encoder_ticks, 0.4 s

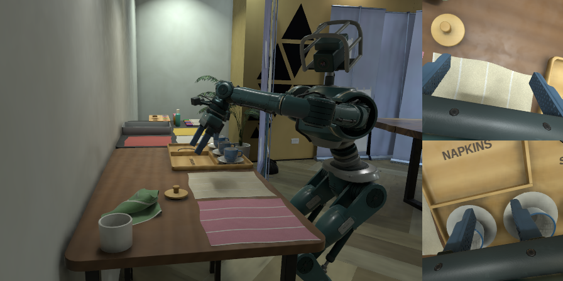R joints 94 21 -81 88 -96 96 -113, 510 -55 914, 18 0 -98, 0 -100 0, 49. L joints 99 41 -89 82 -104 76 -136, 630 232 936, 49 1 -87, 1 -100 0, 110. Torso joints 263. Base. Camera 775 1293 1185, -18 -96 -21, -98 18 2
3122,2285,1122,3053,961,3145,763,49,3172,2512,1035,2986,860,2913,500,110,263,0,0,2048

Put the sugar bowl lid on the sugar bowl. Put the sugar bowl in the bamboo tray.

3122,2284,1122,3052,961,3146,762,49,3171,2512,1035,2985,861,2912,499,110,263,8,21,2048
